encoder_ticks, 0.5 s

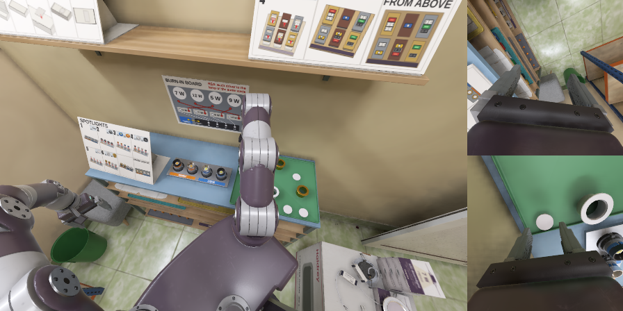R joints 44 50 19 78 1 34 -75, 391 -509 70, 0 1 -100, -50 87 1, 55. L joints 5 44 19 75 0 43 -5, 536 228 130, 0 0 -100, 0 100 0, 94. Torso joints 751. Base. Head -42 53. Camera -2 -51 819, 45 -41 -80, -67 -74 0
2552,2618,2260,2934,2056,2434,1196,55,2103,2550,2261,2897,2047,2532,1994,94,751,0,0,2048,1567,2648

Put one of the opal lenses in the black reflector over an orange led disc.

2552,2628,2262,2928,2055,2427,1198,55,2103,2550,2261,2897,2047,2532,1994,94,751,0,0,2048,1569,2648
